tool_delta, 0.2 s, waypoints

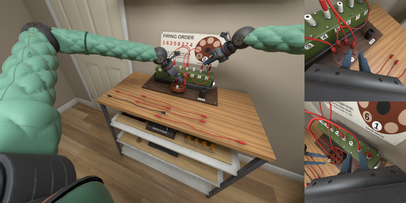R 343 248 678, -30 74 60, 90 0 44, 21. L 175 334 635, 66 73 16, 24 0 -97, 21. Base. Camera 1304, 0 64 77, 100 0 0

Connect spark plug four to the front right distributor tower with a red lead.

R494499460507483491500 L494509465496483506500 B500500500
